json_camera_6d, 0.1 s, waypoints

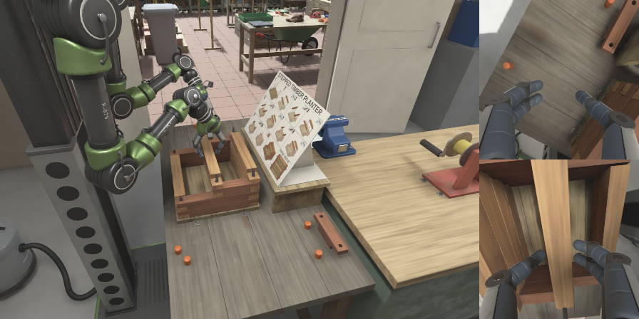R -116 -29 1115, -5 81 58, -97 11 -23, 42, tips 0 -29 144, 12 30 147, -12 30 147. L -161 -225 1394, 18 69 70, 66 44 -61, 50, tips 0 34 145, 12 -33 146, -12 -33 146. Base. Camera 1626, 1 -81 -59
{"right": {"position": [-0.116, -0.029, 1.115], "rotation": [0.249, 0.574, -0.780, -0.967, 0.110, -0.228], "gripper": 0.042, "thumb": [0.000, -0.029, 0.144], "index": [0.012, 0.030, 0.147], "middle": [-0.012, 0.030, 0.147]}, "left": {"position": [-0.161, -0.225, 1.394], "rotation": [0.733, -0.566, 0.377, 0.656, 0.444, -0.610], "gripper": 0.050, "thumb": [0.000, 0.034, 0.145], "index": [0.012, -0.033, 0.146], "middle": [-0.012, -0.033, 0.146]}, "base": [0.000, 0.000, 0.000]}

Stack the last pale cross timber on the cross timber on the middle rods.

{"right": {"position": [-0.101, -0.058, 1.079], "rotation": [0.249, 0.573, -0.781, -0.967, 0.109, -0.228], "gripper": 0.071, "thumb": [0.000, -0.046, 0.145], "index": [0.012, 0.043, 0.147], "middle": [-0.012, 0.044, 0.147]}, "left": {"position": [-0.161, -0.225, 1.394], "rotation": [0.735, -0.566, 0.374, 0.654, 0.447, -0.610], "gripper": 0.050, "thumb": [0.000, 0.034, 0.145], "index": [0.012, -0.033, 0.146], "middle": [-0.012, -0.033, 0.146]}, "base": [-0.001, 0.000, 0.000]}
